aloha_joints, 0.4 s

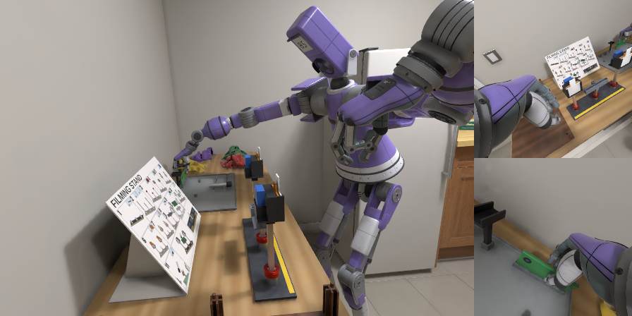R joints 94 54 -88 30 97 -36 -1, 592 -602 870, 0 0 -100, 91 -42 0, 22, tips 15 28 125, 24 65 126, 6 65 125, -10 40 66. L joints 115 62 -59 49 104 -95 -33, 533 452 1160, -13 -22 -97, -86 51 0, 13, tips 15 -33 124, 24 -60 126, 6 -61 125, -10 -40 66. Torso joints 451. Base. Camera 914 755 1283, -42 -87 -25, -89 45 -6
[2.014, 1.074, -1.033, 0.849, 1.814, -1.660, -0.581, 0.13, 0.015, -0.033, 0.124, 0.024, -0.060, 0.126, 0.006, -0.061, 0.125, -0.010, -0.040, 0.066, 1.637, 0.940, -1.528, 0.516, 1.691, -0.632, -0.013, 0.23, 0.015, 0.028, 0.125, 0.024, 0.065, 0.126, 0.006, 0.065, 0.125, -0.010, 0.040, 0.066, 0.451, 0.000, 0.000, 0.000]

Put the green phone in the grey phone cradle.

[2.014, 1.075, -1.033, 0.849, 1.814, -1.660, -0.581, 0.13, 0.015, -0.033, 0.124, 0.024, -0.061, 0.126, 0.006, -0.061, 0.125, -0.010, -0.040, 0.066, 1.625, 0.928, -1.519, 0.496, 1.699, -0.626, -0.028, 0.15, 0.015, 0.032, 0.125, 0.024, 0.059, 0.126, 0.006, 0.061, 0.125, -0.010, 0.041, 0.065, 0.451, 0.000, 0.000, 0.000]
